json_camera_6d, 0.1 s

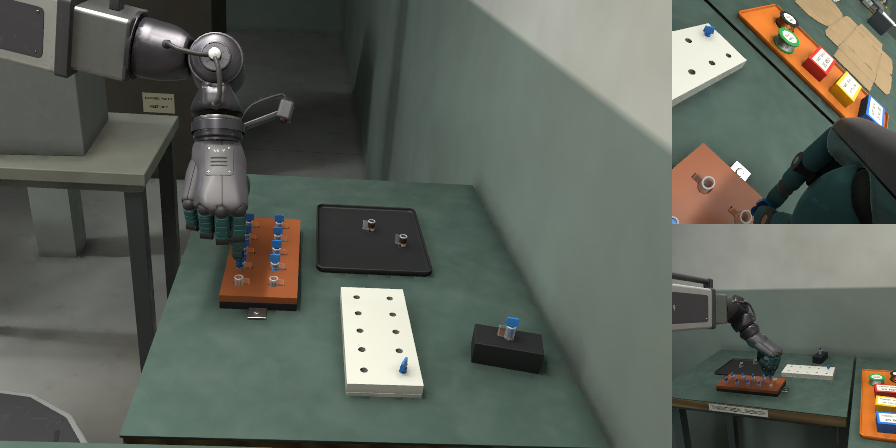R -133 30 827, -7 84 54, 12 54 -83, 0, tips 23 40 122, 21 55 121, 6 29 74, -7 27 66, -18 29 66. Base. Camera 495, 7 -88 -46
{"arm": {"position": [-0.133, 0.030, 0.827], "rotation": [0.990, -0.009, 0.141, 0.123, 0.545, -0.830], "gripper": 0.000, "thumb": [0.023, 0.040, 0.122], "index": [0.021, 0.055, 0.121], "middle": [0.006, 0.029, 0.074], "ring": [-0.007, 0.027, 0.066], "little": [-0.018, 0.029, 0.066]}, "base": [0.000, 0.000, 0.000]}

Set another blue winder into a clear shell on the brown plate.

{"arm": {"position": [-0.133, 0.031, 0.828], "rotation": [0.988, -0.006, 0.152, 0.131, 0.544, -0.829], "gripper": 0.000, "thumb": [0.023, 0.042, 0.122], "index": [0.021, 0.052, 0.119], "middle": [0.006, 0.029, 0.074], "ring": [-0.008, 0.026, 0.067], "little": [-0.016, 0.029, 0.065]}, "base": [0.000, 0.000, 0.000]}
